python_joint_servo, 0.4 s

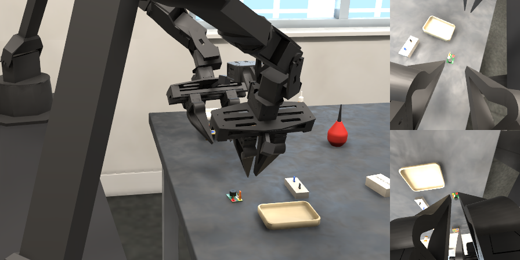R joints 42 23 91 18 54 -58, 392 -103 900, 0 33 -94, -100 -1 0, 12. L joints 43 25 95 49 38 100, 390 38 898, 3 -66 -75, -100 -3 -2, 34. Camera 77 -791 1242, 29 89 -35, 95 -30 2
right.servo_j([0.734, 0.403, 1.582, 0.311, 0.948, -1.006])
right.gripper.move(0.012)
left.servo_j([0.743, 0.444, 1.664, 0.848, 0.665, 1.746])
left.gripper.move(0.034)

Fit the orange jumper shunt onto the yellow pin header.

finish()
